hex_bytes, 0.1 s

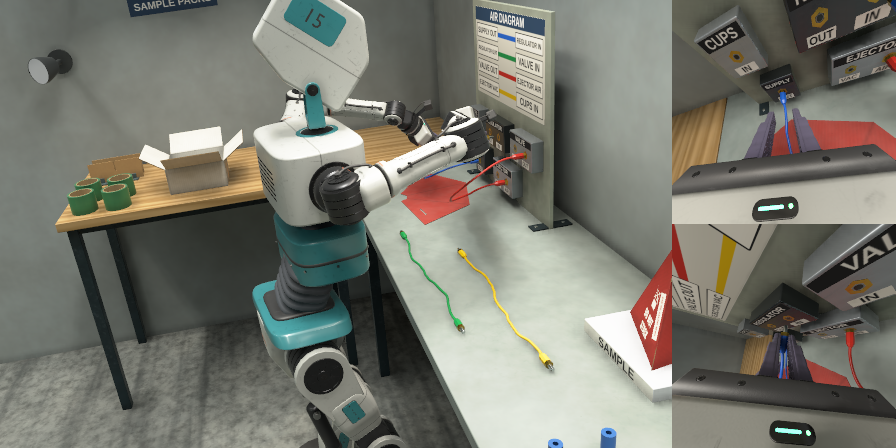R 373 586 1894, 44 42 80, 7 87 -49, 13. L 301 671 2055, 69 66 29, 15 26 -95, 32. Base. Camera 795, -5 39 92, 99 12 0

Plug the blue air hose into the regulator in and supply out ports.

82E80B826800800800FF5800800800800800800BF4800800800
